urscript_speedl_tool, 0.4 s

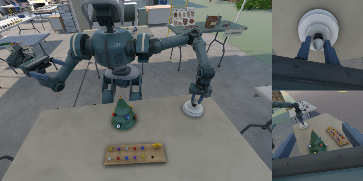R -380 289 492, 95 14 -27, -27 -3 -96, 110. L 347 577 543, 1 100 0, -96 1 30, 31. Base. Camera 659, -3 66 75, 100 4 0

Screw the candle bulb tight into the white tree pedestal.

speedl(in_tool([0.000, 0.000, 0.000, 0.00, 0.00, 0.00]), a=5) # right
rq_move(0) # right
speedl(in_tool([0.000, 0.000, 0.000, -0.01, 0.00, -2.06]), a=5) # left
rq_move(183) # left
set_base([0.000, 0.000, 0.000])
